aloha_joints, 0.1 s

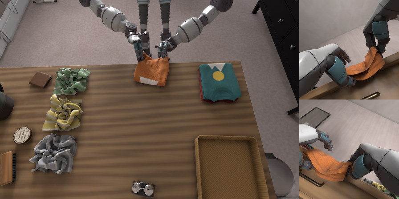R joints 20 38 -43 119 -88 -39 107, 578 -75 799, 86 21 -46, 45 11 89, 0, tips 22 46 153, 30 65 156, 7 59 154. L joints 36 36 -65 101 -114 -70 130, 582 53 790, 98 -20 -5, -4 1 -100, 64, tips 21 -16 153, 30 -100 155, 6 -101 154. Torso joints 447. Base. Camera 1242 45 1641, -41 -6 -91, -2 100 -6
[0.623, 0.637, -1.137, 1.758, -1.996, -1.219, 2.277, 0.54, 0.021, -0.016, 0.153, 0.030, -0.100, 0.155, 0.006, -0.101, 0.154, 0.349, 0.660, -0.754, 2.082, -1.529, -0.682, 1.866, 0.00, 0.022, 0.046, 0.153, 0.030, 0.065, 0.156, 0.007, 0.059, 0.154, 0.447, 0.000, 0.000, 0.000]

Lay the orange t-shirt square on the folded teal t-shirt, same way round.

[0.617, 0.648, -1.130, 1.790, -1.974, -1.196, 2.252, 0.54, 0.021, -0.015, 0.153, 0.030, -0.101, 0.154, 0.006, -0.101, 0.154, 0.349, 0.659, -0.754, 2.082, -1.527, -0.681, 1.865, 0.00, 0.026, 0.083, 0.136, 0.028, 0.037, 0.142, 0.007, 0.048, 0.147, 0.447, 0.000, 0.000, 0.000]
